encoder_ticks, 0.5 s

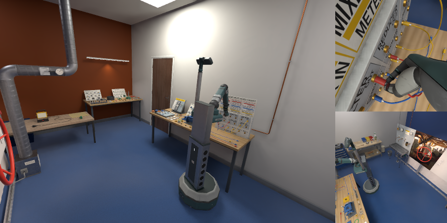R joints -24 49 95 13 119, 631 277 1060, 31 72 -62, 18 -69 -70, 0, tips 12 38 124, 16 55 126, 6 45 63. Torso joints 855. Base. Camera -1212 -1177 1711, 46 84 -28, 88 -46 5
1776,2610,3129,2193,3398,0,12,38,124,16,55,126,6,45,63,855,0,0,2048

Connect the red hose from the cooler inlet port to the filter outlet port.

1775,2609,3123,2190,3399,0,16,44,122,17,47,123,6,45,65,855,0,0,2048
